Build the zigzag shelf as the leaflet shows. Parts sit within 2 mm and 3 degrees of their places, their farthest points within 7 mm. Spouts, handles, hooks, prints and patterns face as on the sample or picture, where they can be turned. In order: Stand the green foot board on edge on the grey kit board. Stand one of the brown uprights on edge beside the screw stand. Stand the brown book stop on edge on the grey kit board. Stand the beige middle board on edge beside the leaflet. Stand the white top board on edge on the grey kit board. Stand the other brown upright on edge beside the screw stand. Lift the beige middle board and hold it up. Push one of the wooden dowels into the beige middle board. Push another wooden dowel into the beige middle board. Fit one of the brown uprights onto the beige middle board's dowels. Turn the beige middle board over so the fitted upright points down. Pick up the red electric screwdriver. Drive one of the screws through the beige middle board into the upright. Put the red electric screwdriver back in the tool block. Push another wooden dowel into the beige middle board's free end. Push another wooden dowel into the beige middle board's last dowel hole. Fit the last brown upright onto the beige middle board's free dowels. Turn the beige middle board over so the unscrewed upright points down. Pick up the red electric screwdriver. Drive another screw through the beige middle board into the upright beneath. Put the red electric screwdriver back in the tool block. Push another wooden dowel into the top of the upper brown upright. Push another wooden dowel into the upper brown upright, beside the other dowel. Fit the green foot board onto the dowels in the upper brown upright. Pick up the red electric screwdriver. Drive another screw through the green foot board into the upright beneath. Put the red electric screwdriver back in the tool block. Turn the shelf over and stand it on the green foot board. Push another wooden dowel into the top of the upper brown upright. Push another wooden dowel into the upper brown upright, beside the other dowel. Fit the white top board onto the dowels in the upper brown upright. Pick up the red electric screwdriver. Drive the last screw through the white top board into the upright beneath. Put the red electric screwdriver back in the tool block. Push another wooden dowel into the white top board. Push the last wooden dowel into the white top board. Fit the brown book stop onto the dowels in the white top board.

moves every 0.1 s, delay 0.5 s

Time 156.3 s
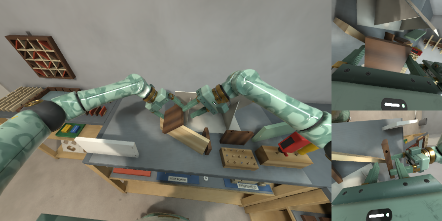C546 R521595337430571505429430504044e609567283 L511608348571570496570429495110e416563305 E505546

R496503500
hold
hold
R501499499500500500472
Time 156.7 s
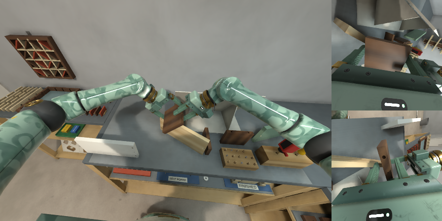C546 R512603338430572505428430504028e602572286 L511608348571570496570429495110e416563305 E505546

hold
hold
hold
hold
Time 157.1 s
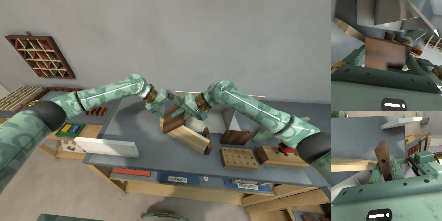C546 R510605338430572505428430504028e602572286 L511608348571570496570429495110e416563305 E505546

hold
L500499500500500500510
hold
L498498499
L495495499
L491491500
L488487501
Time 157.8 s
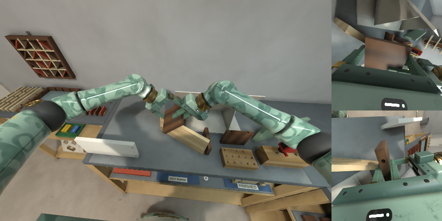C546 R510605338430572505429430504017e602572286 L511608348571570496570429495110e416563305 E505546

L485485501
L483483500
L487487500
L494493499
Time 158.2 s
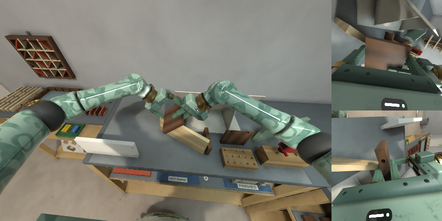C546 R510604338430571505429430503017e602572286 L510607348571570496570429495110e414563304 E505546

hold
hold
hold
R503495496498503499500 L493499500
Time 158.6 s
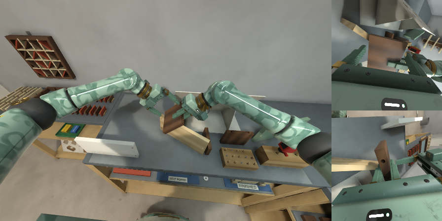C546 R511605338431572505428430504017e602572286 L504601349571570496570429495110e410560303 E505546

R509490492496506498500 L484499501
R517482487492509495500e518479497 L475498501
R523476481489512493500e522471496 L470497501
R527476478487515491500e523468494 L473497501
